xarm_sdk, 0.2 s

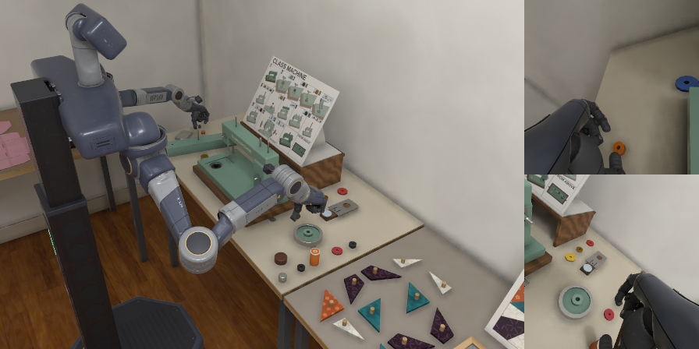R 501 -377 954, 3 11 -99, 99 16 5, 32, tips 16 14 108, 16 79 109, 7 44 74, -10 40 66, -21 39 59. L 596 522 817, 10 -18 -98, -87 -50 0, 19, tips 17 -23 107, 17 -70 108, 6 -43 74, -10 -40 66, -22 -39 60. Base. Camera -243 -1283 1879, 45 70 -56, 84 -54 1
right.set_servo_cartesian([501.2, -377.2, 953.6, 177.1, -5.8, 99.4])
right.set_gripper_position(285)
right.move_thumb(15.7, 14.2, 108.3)
right.move_index(15.7, 79.3, 108.8)
right.move_middle(6.6, 43.5, 74.4)
right.move_ring(-10.0, 40.1, 65.8)
right.move_little(-21.1, 39.3, 59.4)
left.set_servo_cartesian([595.9, 522.0, 817.0, 180.0, -11.9, -60.0])
left.set_gripper_position(166)
left.move_thumb(16.6, -23.2, 106.7)
left.move_index(17.2, -70.4, 107.8)
left.move_middle(6.2, -43.4, 74.4)
left.move_ring(-9.9, -40.5, 65.8)
left.move_little(-21.7, -39.3, 59.8)
base.move(0.0, 0.0, 0.0)

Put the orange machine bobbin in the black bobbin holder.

right.set_servo_cartesian([501.3, -377.0, 953.6, 177.1, -5.9, 99.4])
right.set_gripper_position(288)
right.move_thumb(15.4, 13.7, 108.3)
right.move_index(15.8, 79.0, 108.7)
right.move_middle(6.6, 43.5, 73.6)
right.move_ring(-10.1, 40.3, 65.4)
right.move_little(-21.7, 39.5, 59.2)
left.set_servo_cartesian([597.7, 521.7, 799.2, 180.0, -11.9, -60.0])
left.set_gripper_position(168)
left.move_thumb(17.4, -22.8, 106.1)
left.move_index(17.2, -70.2, 107.0)
left.move_middle(6.2, -43.5, 74.7)
left.move_ring(-10.1, -40.7, 65.7)
left.move_little(-21.5, -39.3, 59.9)
